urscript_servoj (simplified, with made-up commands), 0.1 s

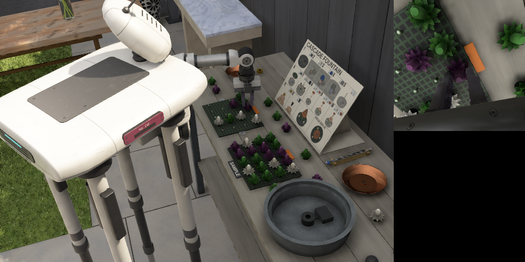R joints -61 95 88 107 84 90 90, 719 64 869, 0 0 -100, 69 -72 0, 23. Torso joints 574. Base. Camera -524 -981 1959, 53 60 -60, 69 -72 -10
servoj([-1.0715, 1.6633, 1.5435, 1.8688, 1.4723, 1.5673, 1.5753])
rq_move(201)
set_torso([0.574])
set_base([0.000, 0.000, 0.0000])

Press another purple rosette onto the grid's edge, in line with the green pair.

servoj([-1.0727, 1.6631, 1.5413, 1.8681, 1.4698, 1.5681, 1.5771])
rq_move(185)
set_base([0.000, 0.000, 0.0001])
